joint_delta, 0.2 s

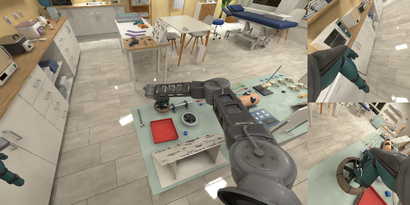R joints 63 71 -85 79 56 -92 131, 453 -627 92, -1 0 -100, -46 -89 1, 2, tips 18 34 106, 19 57 108, 6 44 70, -10 40 62. L joints 81 25 -62 96 49 -97 58, 600 60 391, 0 0 -100, -100 0 0, 96, tips 15 12 123, 21 -106 124, 4 -106 125, -13 -107 122. Torso joints 523. Head -60 47. Camera 200 -69 767, 35 -59 -73, -86 -51 0

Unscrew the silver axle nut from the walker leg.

R478587489614415656321498t501506497i501492496m500500497r500500498 L500500500499500500500500 E501500
